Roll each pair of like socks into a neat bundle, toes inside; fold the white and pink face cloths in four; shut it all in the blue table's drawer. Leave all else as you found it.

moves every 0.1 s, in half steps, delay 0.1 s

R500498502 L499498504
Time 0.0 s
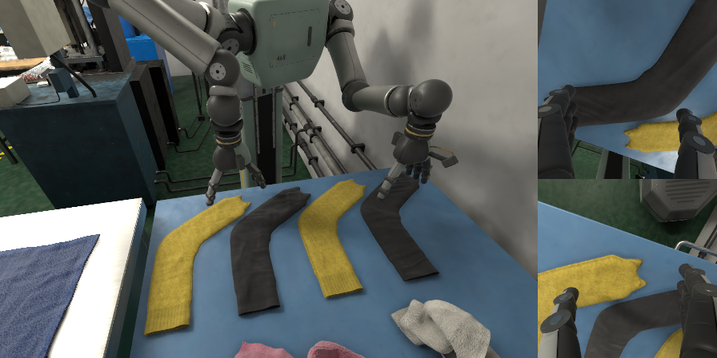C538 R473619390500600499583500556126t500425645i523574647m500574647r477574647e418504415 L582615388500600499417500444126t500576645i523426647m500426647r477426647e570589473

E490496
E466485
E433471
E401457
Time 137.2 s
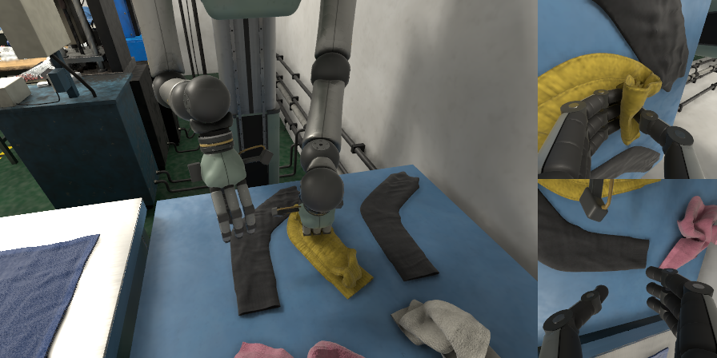C538 R480598340514593465534462414050t500465645i523532646m500533647r477533646e430568437 L524626370507588548495452588020t500519645i523482646m500481647r477481647e537558430

L500498500477500503500t500512500i500488500
L500500498479500504500t500506500i500490500
L500498498479500504500i500492501r500498500
L502498498479500504500i500493501
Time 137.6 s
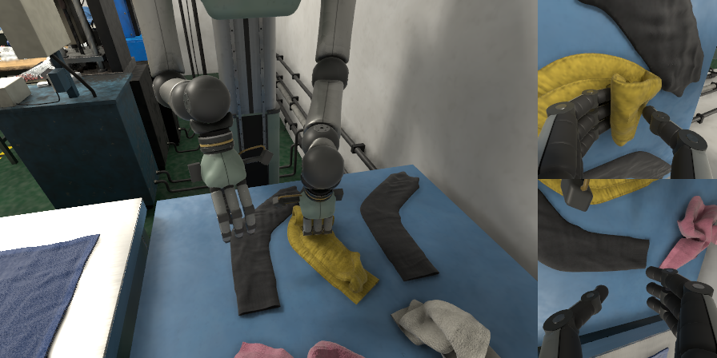C538 R480598340514593465534462414050t500465645i523532646m500533647r477533646e430568437 L524626369504594533496468595039t500530645i523472646m500473647r477473647e539562439

L502498498477500503500i500495501
L501498496479500502500
L499500494483500503500
L502500492485500501500i500502500
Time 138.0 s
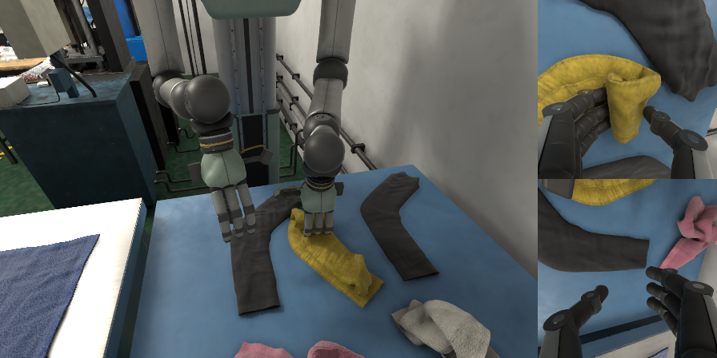C538 R481598340514593465534462414050t500465645i523532646m500533647r477533646e430568437 L524626368502598518497482598040t500530645i523467647m500472647r477472647e540564446

L502500492487500501500i500504500
L500500492489500502500
L499500496491500502500i500503500
L500500498
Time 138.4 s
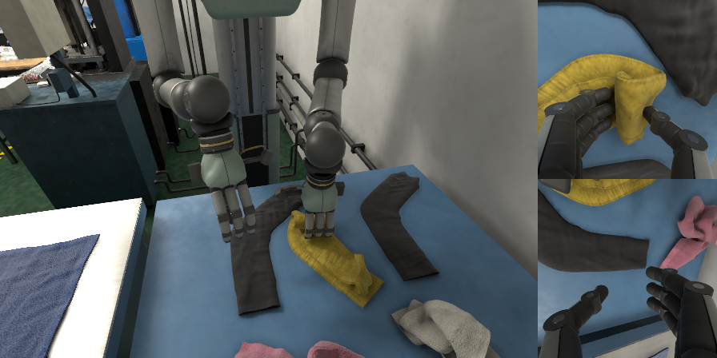C538 R481598340514593465534462414050t500465645i523532646m500533647r477533646e430568437 L524626366501599510497490599040t500530645i523471647m500472647r477472647e541565449

L500496498
L500482498498500500500
L500468500496500499500
L500462508489496502500
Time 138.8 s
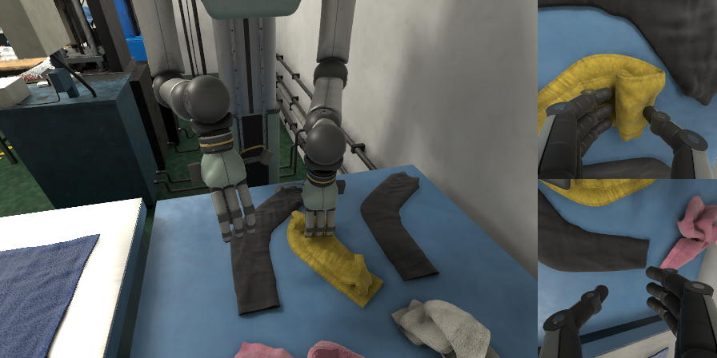C538 R480598340514593465534462414050t500465645i523532646m500533647r477533646e430568437 L524623365501600508497492600040t500530645i523471647m500472647r477472647e541565449

L501464516479494504500
L500474520472494504500
L500484518472494504500
L501492516472494504500
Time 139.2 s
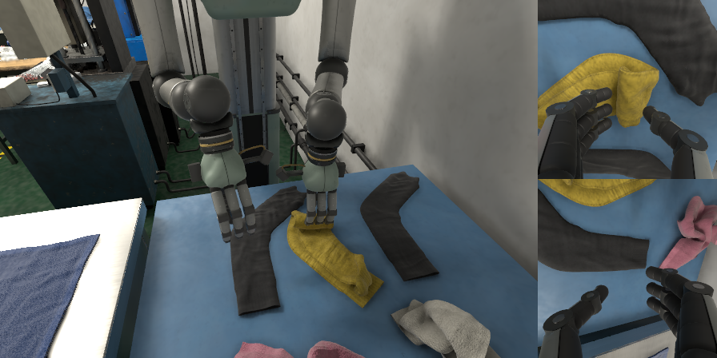C538 R481598340514593465534462414050t500465645i523532646m500533647r477533646e430568437 L524617368498599490492510599040t500530645i523472647m500472647r477472647e544568462

L501496516471496504500
L500498518470496506500
L500498518472496506500
L499496512481498502500
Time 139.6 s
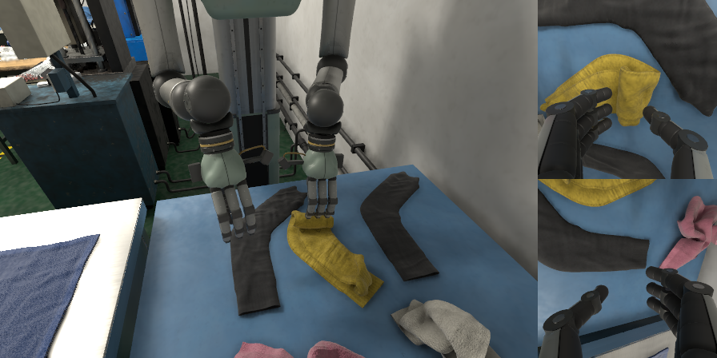C538 R481598340514593465534462414050t500465645i523532646m500533647r477533646e430568437 L524616371495595469488530595040t500530645i523472647m500472647r477472647e547568477

L499498504
hold
hold
hold
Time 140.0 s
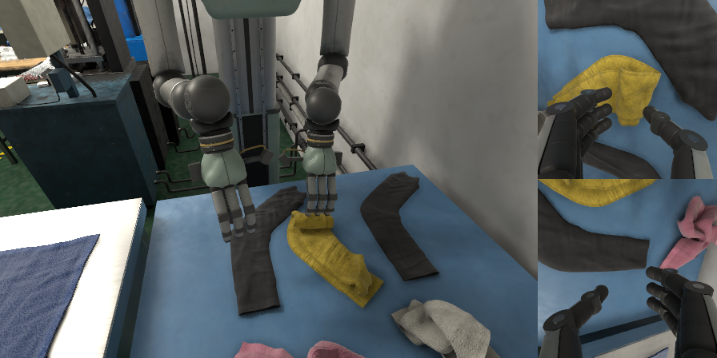C538 R481598340514593465534462414050t500465645i523532646m500533647r477533646e430568437 L524616371495594466488533593040t500530645i523472647m500472647r477472647e548568478

hold
L499496504
hold
L498498502
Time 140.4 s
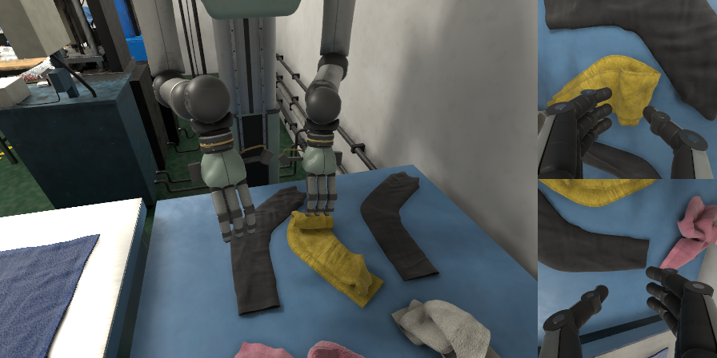C538 R481598340514593465534462414050t500465645i523532646m500533647r477533646e430568437 L524616371495594466488533593040t500530645i523472647m500472647r477472647e548568478

hold
hold
hold
L499506506496504499500t500498500i500501500m500501500r500501500
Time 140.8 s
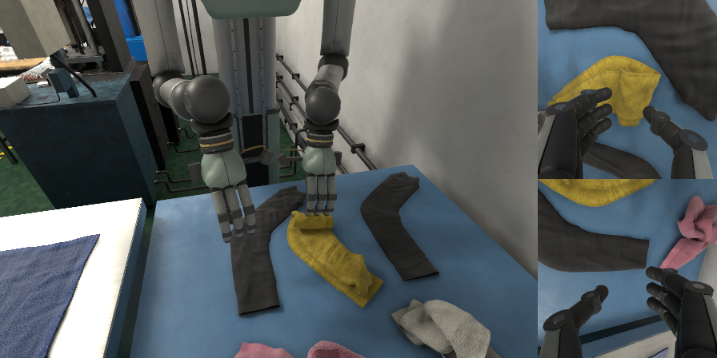C538 R481598340514593465534462414050t500465645i523532646m500533647r477533646e430568437 L524616371495594466488533593040t500530645i523472647m500472647r477472647e548568478

L496512509492508498500t500495498i500503499m500503499r500503499
L496514511492510498500t500498500i500501500m500501500r500501500
L496514511493510496500i500501500
L496514511491512496500
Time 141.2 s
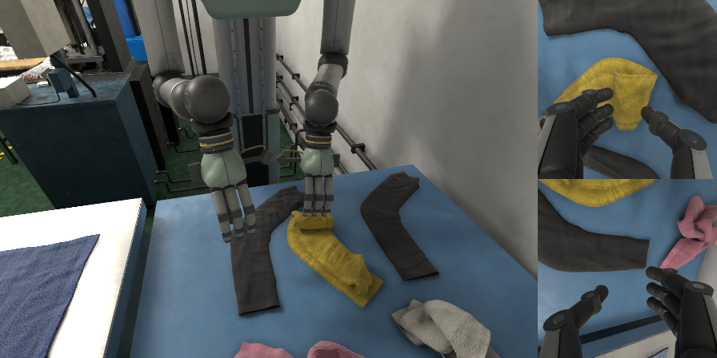C538 R481598340514593465534462414050t500465645i523532646m500533647r477533646e430568437 L523619372495592461495538592036t500527645i523473647m500474646r477474646e550567482

L496514509491512496500t500501500
L496516507492508498500
L497522503494506499500
L497526495
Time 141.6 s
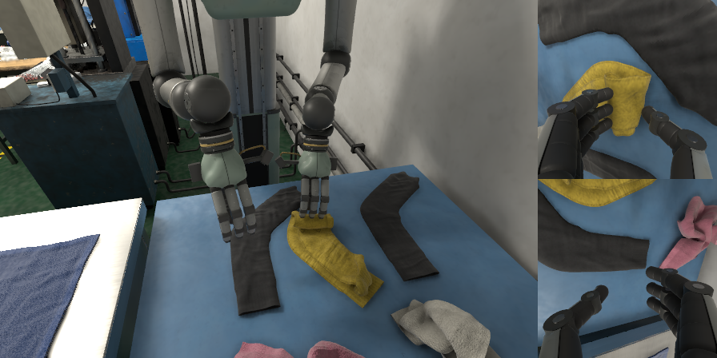C538 R481598340514593465534462414050t500465645i523532646m500533647r477533646e430568437 L522623373494590457502544590037t500528645i523473647m500473647r477473647e552566486

L498526491
L499516494
hold
hold
